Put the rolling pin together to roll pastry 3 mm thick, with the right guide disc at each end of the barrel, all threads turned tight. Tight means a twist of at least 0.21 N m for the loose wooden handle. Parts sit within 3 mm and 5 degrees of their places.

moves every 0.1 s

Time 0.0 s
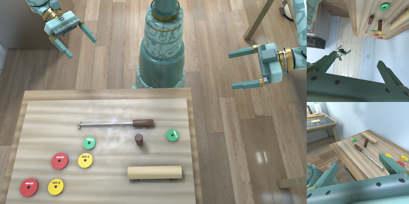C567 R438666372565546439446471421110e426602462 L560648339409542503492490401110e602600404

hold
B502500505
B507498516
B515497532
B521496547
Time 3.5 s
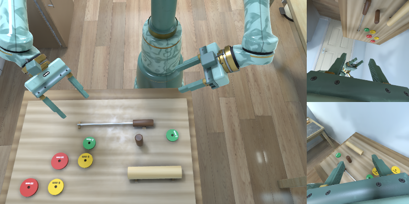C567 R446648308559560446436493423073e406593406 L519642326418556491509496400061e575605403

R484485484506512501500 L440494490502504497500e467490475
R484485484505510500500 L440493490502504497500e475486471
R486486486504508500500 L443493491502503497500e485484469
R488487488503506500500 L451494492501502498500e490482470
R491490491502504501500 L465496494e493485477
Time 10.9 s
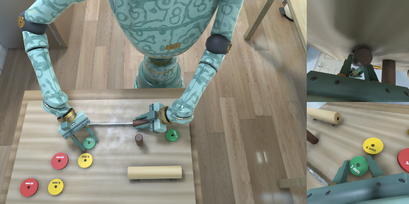C567 R438723298548566443423501436048e393656393 L484723320421561498503500400029e562672382

R500480498 L502497500
R501464496499498498500 L508484500499499500500
R502450492498496495500 L517469499497499501500
R506442488497492491500e488480493 L532464496491497504500
R510440486496488486500e497495494 L545466493484495507500
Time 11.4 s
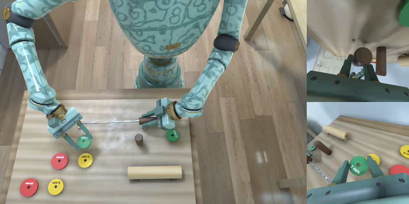C567 R439701294558560445429505430048e386646390 L494711319419558489506491401029e571675386

R514443486494486482500 L552471489478492509500
R516448487493485480500 L551474486475491510500
R517455489493484480500 L548477483473491510500
R517459491493484481500 L544478481473490510500
R519463493493484481500 L541478479473490510500
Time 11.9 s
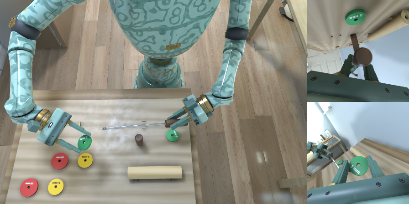C567 R447676288587530461455516412048e391651383 L518698311416531455526451417029e586681403

R521465495494485481500e520519475 L537477478473490510500
R523467497494485481500e527525475 L534476477472490510500
R524468498494485482500e532526475 L531474476472490510500e474504503
R527469500494486482500e535523474 L528473475473490510500
R530469501494486483500e538521474 L524471474473490510500
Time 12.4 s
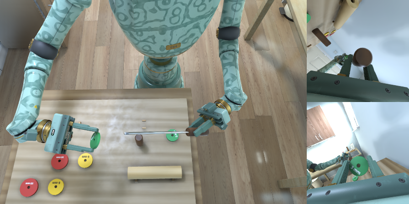C567 R458661287598499482482516403048e404662370 L534687300422494437546427450029e578683407

R534470502495487485500e536517475 L519472474475490509500
R535470502496489487500e529511478 L514474476479492507500
R528476502497493492500 L508481484487495505500
R518484501499497496500 L503490493495498502500
R508492501
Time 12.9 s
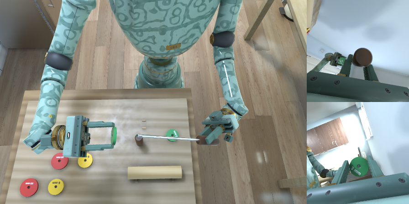C567 R474648288598479499501511401048e417668361 L540676290432467435558422479028e570680397

L499499500
hold
R500500500 L500499500499500501500
hold
hold
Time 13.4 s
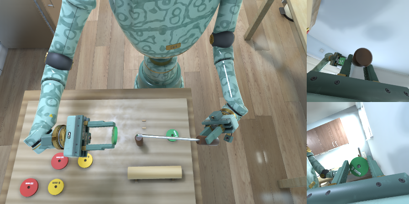C567 R474648288598479498501512401048e417668361 L540676290432466435559422479028e570680396

hold
hold
R504495500
R509490498
R516483497500499501500
R522477495
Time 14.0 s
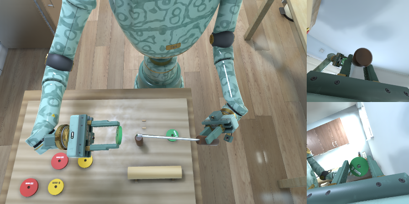C567 R478643287598480499502512401048e418667359 L540676290432466435559422479028e570680396

R525474495499500501500
R525476495499500501500
R520486498
R513497500e509503497
R509504501e509505500
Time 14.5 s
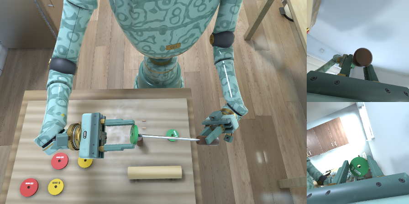C567 R488635285598481500502511401048e422666354 L540676290432466435559422479028e570680396

R507505501
R506505501
R505503501
R503502501
hold
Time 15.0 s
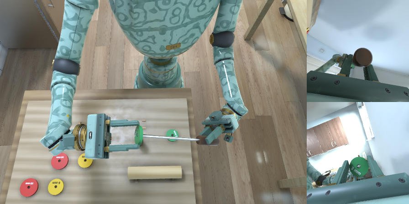C567 R491637285598481500502511401048e424668354 L540676290432466435559422479028e570680396

hold
hold
R505503501
R513508502
R525517503
R533523504
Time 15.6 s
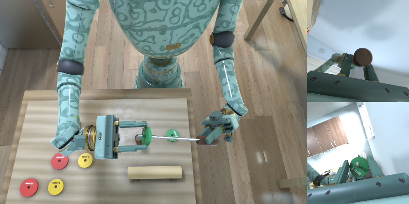C567 R498642286598481500502511401048e428669354 L540676290432466435559422479029e570680396

R539528505
R541529505e531513505
R541530505e532511505
R541530505e531509504
R541530505500500501500e530507504
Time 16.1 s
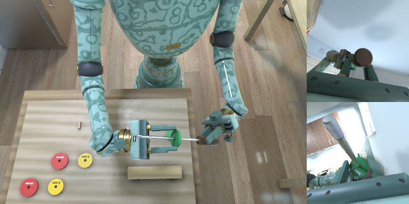C567 R517656288598481500502511401048e443675357 L540676290432466435559422479029e570680396

R539528505
R535525504
R529521504
R520515503
R512509502500500500524
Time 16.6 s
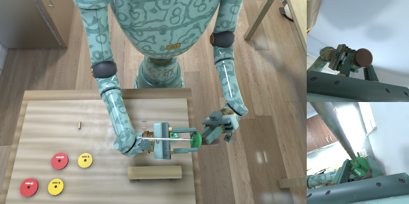C567 R535669290598481500502511401048e455677358 L540676290432466435559422479029e570680396

R505504501
hold
hold
hold
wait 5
R493504501
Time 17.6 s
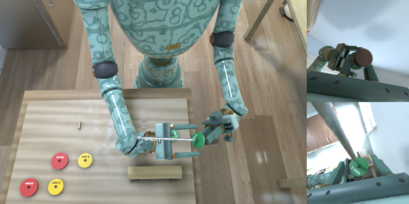C567 R535670290598481500502511401072e456677358 L540676290432466435559422479029e570680396

R484511500 L500500501
R470523498500500502500 L503502501
R462532496499500505500 L506504502
R463536491498499515500 L511507502500499500500
R470535486498499524500 L515510503500498500500
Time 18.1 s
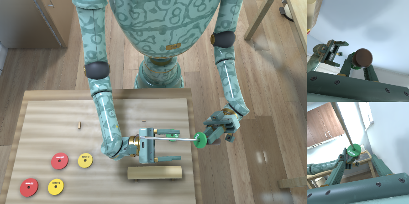C567 R521682288600491500501510400072e448676357 L543678290432466435559422479029e571680396

R480529483497498529500e480486481 L516511504
R488525483496498531500e487485480 L516510504500499500500
R493521483496498532500 L516510503500498500500
R496519484497499532503 L515510503
R498519483497499531500 L514510503500498500500
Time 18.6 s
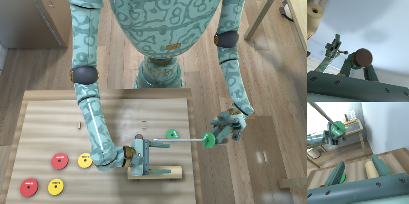C567 R514695279590544503501505400075e441668346 L551684292434466433559421481029e574680397

R500521483496499531500 L514510503
R502525484496499529500 L514510503
R502528485497499524500 L513508503500499500500
R501526490498499515500 L509505502
R501520496
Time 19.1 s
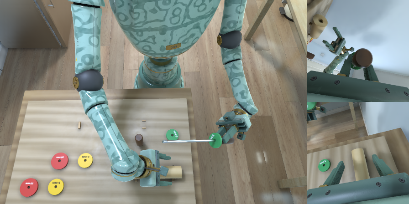C567 R515709271562578501502500400075e449659335 L558689293435467432559421482029e577680397

R500511500
hold
hold
hold
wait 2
R500499500500500501500 L500499501
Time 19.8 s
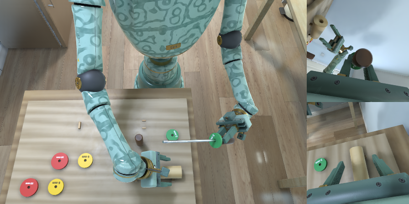C567 R515711271562579501502500400075e450659335 L558689293435467432559421482029e577680397

hold
hold
hold
R501504501
R501508502500500499500
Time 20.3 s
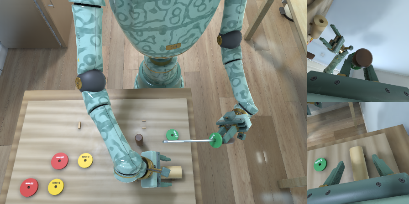C567 R515712271561579501502500400075e451659335 L558689293435467432559421482029e577680397

R501513502
R500517502
R501518502
R500516502500501500500
R500511501
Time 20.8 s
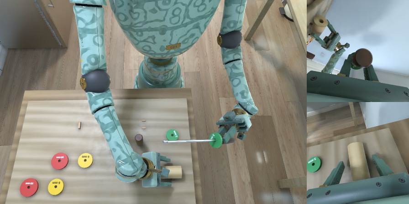C567 R516719271562579501502500400075e454660336 L558689293435467432559421482029e577680397

R500507500500500500500
R500503500
hold
hold
R500499500500500500460
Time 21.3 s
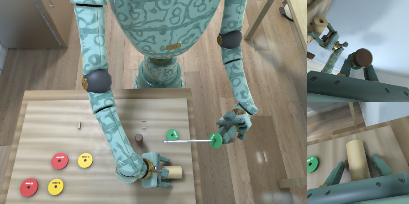C567 R516722271562579501501500400075e455660336 L558689293435467432559421482029e577680397

R500499500500500500460
R500499500500500500460
R500499501500500500490
R500499501500500500490
R500500501500500500490
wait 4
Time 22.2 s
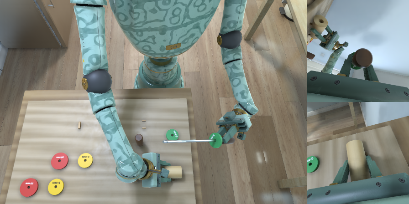C567 R516722271562579501501500400044e455660336 L558689293435467432559421482029e577680397

R499491501
R497481500
R492465500499500501500
R485453501497499502500
R478446501495497504500
